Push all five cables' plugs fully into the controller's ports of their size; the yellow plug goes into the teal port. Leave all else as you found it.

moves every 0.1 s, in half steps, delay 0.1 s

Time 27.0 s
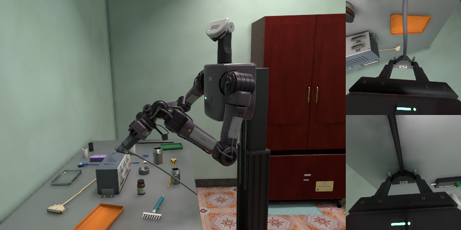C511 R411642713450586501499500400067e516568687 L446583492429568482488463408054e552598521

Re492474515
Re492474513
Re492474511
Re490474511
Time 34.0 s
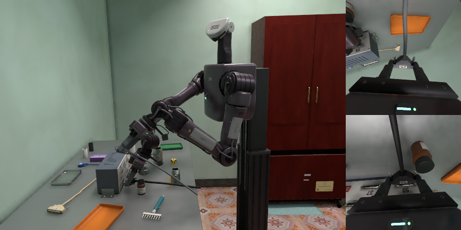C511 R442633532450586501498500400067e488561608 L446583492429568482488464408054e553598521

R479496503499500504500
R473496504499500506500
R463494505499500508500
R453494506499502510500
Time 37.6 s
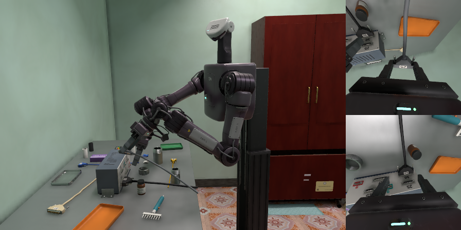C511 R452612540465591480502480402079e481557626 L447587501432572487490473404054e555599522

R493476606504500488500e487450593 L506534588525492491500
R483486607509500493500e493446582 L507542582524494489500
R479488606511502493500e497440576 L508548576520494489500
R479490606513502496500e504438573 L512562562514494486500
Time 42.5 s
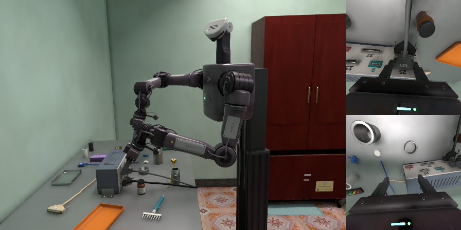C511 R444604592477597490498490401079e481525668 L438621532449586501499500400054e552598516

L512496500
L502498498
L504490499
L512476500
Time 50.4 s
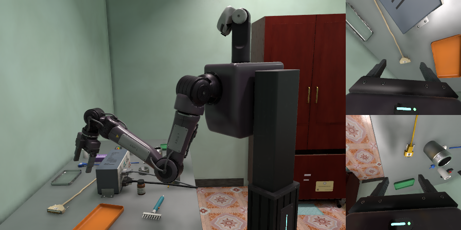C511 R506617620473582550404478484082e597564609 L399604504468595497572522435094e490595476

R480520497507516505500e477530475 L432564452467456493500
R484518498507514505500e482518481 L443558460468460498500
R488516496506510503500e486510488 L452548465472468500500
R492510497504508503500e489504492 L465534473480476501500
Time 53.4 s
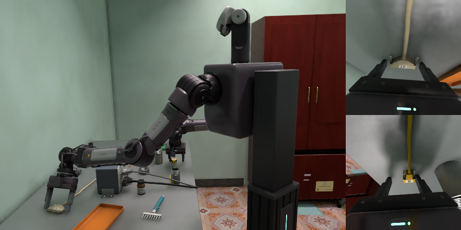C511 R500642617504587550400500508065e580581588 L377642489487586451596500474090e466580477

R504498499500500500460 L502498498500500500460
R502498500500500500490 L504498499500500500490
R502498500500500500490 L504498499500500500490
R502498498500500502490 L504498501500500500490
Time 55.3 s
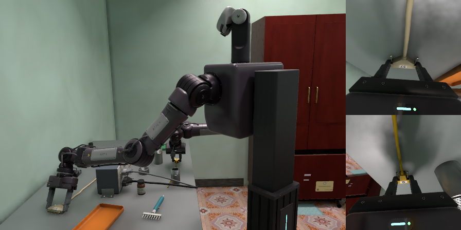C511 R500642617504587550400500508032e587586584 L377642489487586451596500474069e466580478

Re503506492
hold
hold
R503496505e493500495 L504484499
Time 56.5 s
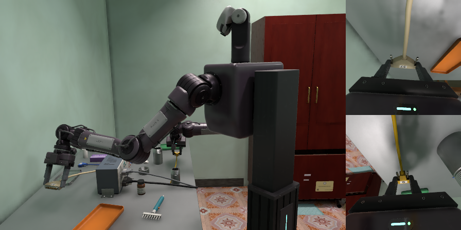C511 R501635630504587550400500508032e588586585 L374616496485589456596503474069e461575477

R512472562 L481410550512498504500
R512470560 L481410550512498504500
R516470559 L481410552514500504500
R525466554502500500500 L481410552514502504500
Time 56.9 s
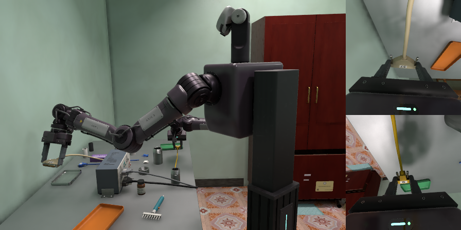C511 R503629644504587550400500508032e587584588 L368597508483592464596507475069e455567485

R536464545502500502500 L483410552514502504500
R550464531503500505500 L491408551517504506500
R562464517 L499406550523510509500
R567464509504502503500 L513404550531520512500
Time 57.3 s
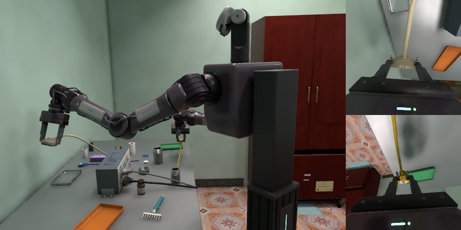C511 R510622654503586551400498508032e592584590 L364578520480595474596513474069e450557493

R568464505505502505500 L526406548538528517500
R568466503505500505500 L539418542541532522500
R568466503503502505500 L547426537541534526500
R568468503503502505500 L560434537538534530500e550552549
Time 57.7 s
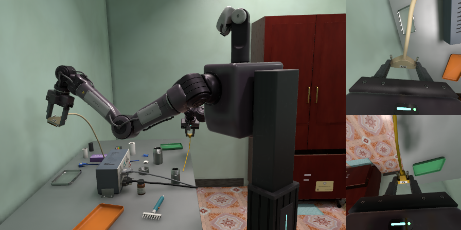C511 R524614656500584554400495508032e605587588 L368558531465594506586534462069e453561498

R568468505 L572444536534534529500e562552561
R568466505504500503500 L586462536529530526500
R566466505505502505500 L594480535522524519500
R566466503503502505500 L600500534514516512500
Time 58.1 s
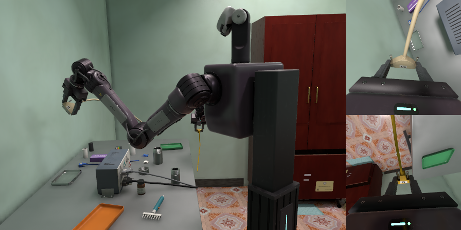C511 R539606657498583556401492508032e615590583 L383546539451578539564562456069e467573509

R568466503503500505500 L601516532507512505500
R568466503503500505500 L599526532504510501500
R566466503503502505500 L599530530502510498500
R564466503504502503500 L599532530501508496500
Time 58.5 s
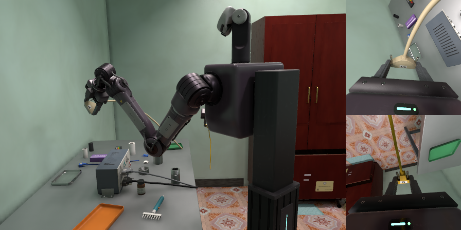C511 R554599658494581558401487508032e620593575 L405548546451571550556570455069e482584512

R566466505504502503500 L599532532501508496500
R566464505503502505500 L597538532498510498500
R564466503505500505500 L593546529496512499500
R562468503506500503500e464512469 L584560524490514503500
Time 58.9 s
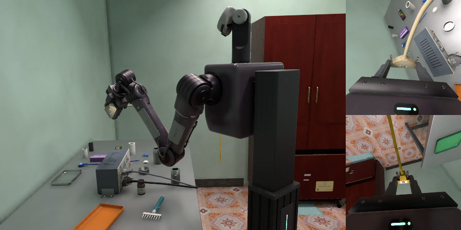C511 R568592660492580560402484509032e619597566 L426556552454572553553570452069e496592506

R558468502504502503500e457508478 L574574520483516504500
R550472503501502504500e461504489 L556586516475518505500
R542478502502502502500e469502494 L543594512471518508500
R534480501504500501500e474500496 L531602506466520509500
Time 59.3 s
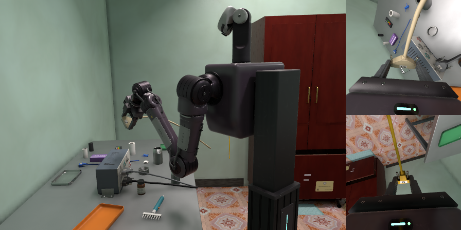C511 R581585661490578562402480509032e610599560 L442571557457577548544564437069e507599491

R528482500e478500501 L524604503465522507500
R522488499502500502500e483498504 L522602503463522507500
R516492500e492498503 L522600503460524509500
R508494499e497498504 L520598501460524511500
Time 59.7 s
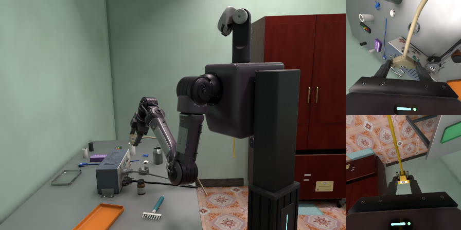C511 R587582661489577563403479508032e604599559 L448594559458585532529546416069e503599474

R502496498500502500500e501500504 L518594500460524511500
Re501500504 L516590500458524514500
L512586500457524516500
R502500498 L497574495466518511500
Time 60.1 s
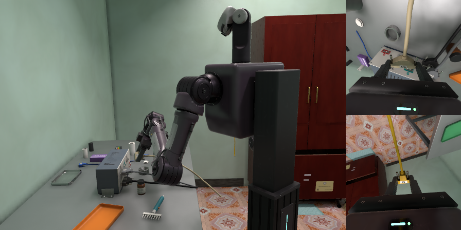C511 R588581661490576564403479509032e603599559 L452616560454588512509518402069e488593467

L484556498479512505500
L478540499
L476530499
L482520498
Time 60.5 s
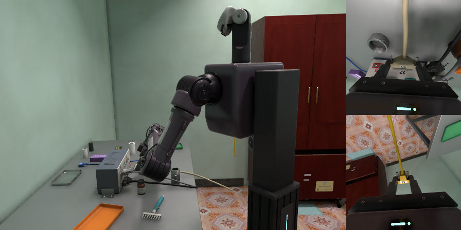C511 R588582661490576564403479509032e603599559 L449630559449586501498500400069e481590468

L488510498500500500500
L494504499
hold
hold
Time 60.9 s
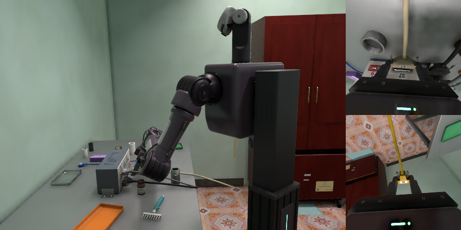C511 R588582661489576564403479509032e603599559 L445633559449586501498500400069e481590468

hold
L500498498
hold
R501498496 L498500498
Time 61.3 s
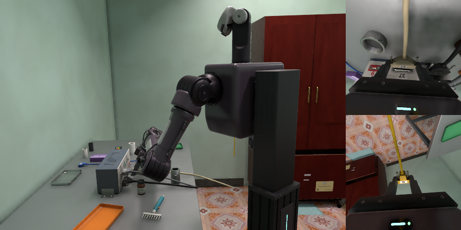C511 R588582661490576564403479509032e603599559 L445633559449586501498500400069e481590468

L499500496
R500498498
hold
hold
hold
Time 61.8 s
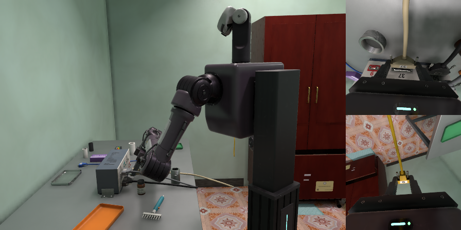C511 R588581661490576564403479509032e603599559 L445633559449586501498500400069e481590468

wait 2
L494496501
L488494502498500500500
L484496502
L482498500
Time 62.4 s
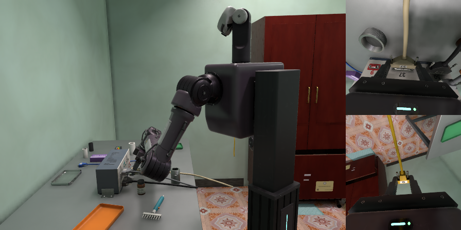C511 R588581661489576564403479509032e603599559 L443633559449586501498500400069e481590469

L480498497500502502500
L478494499501502504500
L472494500501500506500
L462494501501500508500
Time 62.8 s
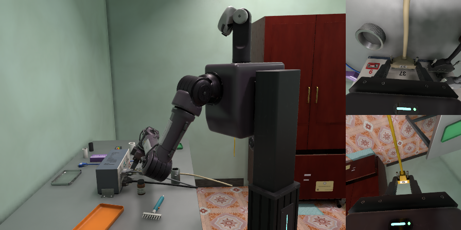C511 R588581661489576564403479509032e603599559 L441633559450586500498499400069e482590470

L453494502503500510500
L449494501
L458494500501498510500
L462494501
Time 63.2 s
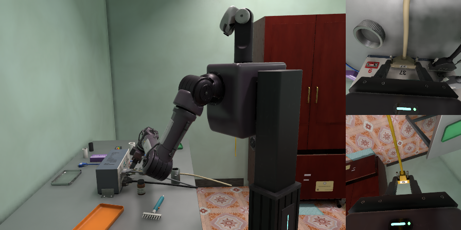C511 R589581661489576564403479509032e604599559 L440633559449586500497499400069e481590470

L472494500501500506500
L486496500502500500500
L496496499502500500500
L502498498502500500500
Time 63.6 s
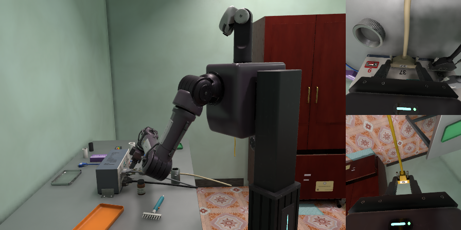C511 R588581661489576564403479509032e604599559 L439633559449586500498499400069e481590470

L502498498
hold
hold
hold
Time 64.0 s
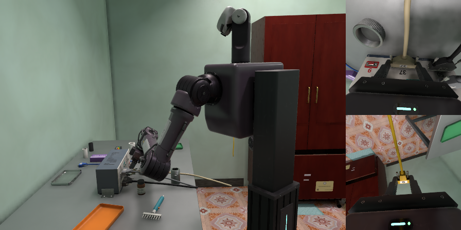C511 R587581661489576564403479509032e603599559 L439633559449586500498499400069e481590470

L502498498502500498500
hold
L504498501502500500512
hold
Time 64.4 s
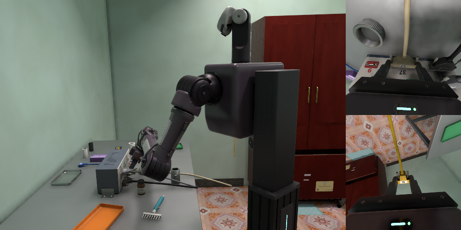C511 R588581661490576564403479509032e603599559 L439633559449586500498499400069e481590470

hold
L504498499
L502498498
hold
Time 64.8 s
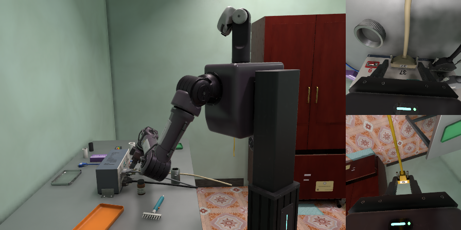C511 R588581661489576564403479509032e603599559 L440633559449586500498499400081e481590470

hold
R499498494 L504492499
R495498489500498502500 L512480498
R488500482498498502500 L525462497502502498500
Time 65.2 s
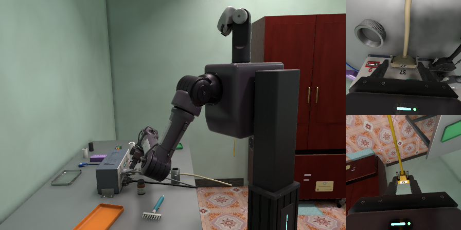C511 R588581661489576564403479509032e603599558 L440632560449586500498499400081e481590470

R483502475497498504500 L535444499509504495500
R478502469497496504500 L540434505522512489500
R471502460497494506500 L539432509537522483500
R466504455495496505500 L528440504532534488500
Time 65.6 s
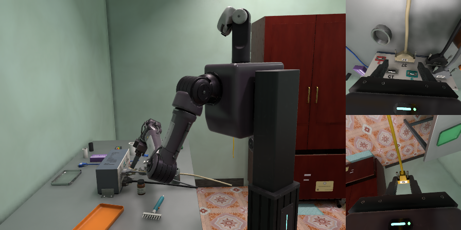C511 R584582656486577562403477507032e602599555 L447621560454588510493508401081e489593468

R464504453495496507500 L514448500518546500500
R464504455497494506500 L504460503505554511500
R463506459495494505500 L498470502494554517500e572504562
R469504461495496505500 L494476499487552522500
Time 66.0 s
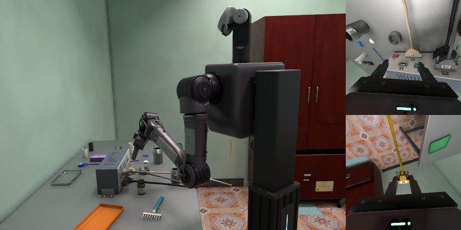C511 R576583646481578560404473504032e603600548 L450610561464586537462523410081e518600475

R473502464497496506500 L492478497485552524500
R476502466497496506500 L491480495482550526500
R480500471497496504500 L490482497480550526500
R483502477 L490484497480548526500
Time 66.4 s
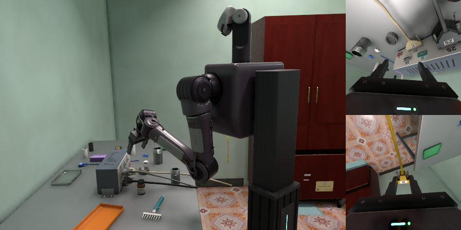C511 R570584638476579557405469502032e603600542 L449605561465584542427504431081e525599485

R486502484500498502500 L490484499480548526500e495500522
R492500487499498504500 L490484499478548527500e490500511
R493498489 L490484497480548528500e489500507
L489484494480546526500e490500501
